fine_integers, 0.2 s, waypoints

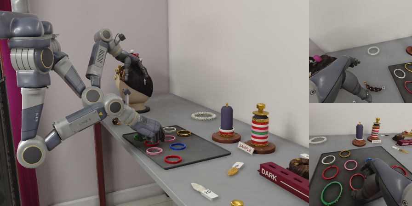R 473 -112 788, 19 51 -84, 94 -35 0, 45, tips 15 6 125, 15 88 126, 6 43 74, -10 40 66, -21 39 59. L 474 220 982, 16 -30 -94, -88 -48 0, 96, tips 15 12 123, 21 -106 124, 4 -106 125, -13 -107 122, -28 -104 102. Base. Camera 228 -1309 1209, 21 95 -22, 98 -22 -3
47318,-11187,78789,-22528,-15586,-6640,4481,1471,581,12468,1473,8788,12585,621,4336,7392,-963,3972,6582,-2107,3942,5921,47399,22039,98193,25229,-14929,4426,9600,1504,1200,12308,2111,-10569,12423,400,-10623,12529,-1255,-10689,12155,-2816,-10438,10221,0,0,0

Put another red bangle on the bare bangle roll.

47303,-11177,77886,-22526,-15584,-6652,4415,1470,692,12469,1477,8827,12584,623,4340,7386,-966,3985,6560,-2085,3934,5920,47412,22056,98186,25229,-14928,4426,9600,1503,1200,12308,2111,-10569,12423,400,-10622,12529,-1256,-10689,12155,-2816,-10438,10221,2,-17,2
